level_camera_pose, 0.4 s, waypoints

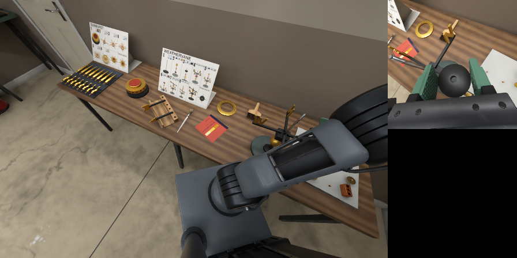R 537 455 321, -18 61 78, 98 6 18, 55. Base. Camera 786, 0 84 54, 100 0 0
R634614330482561578598506518055 B500500500

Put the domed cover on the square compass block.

R612599323480553583597500523045
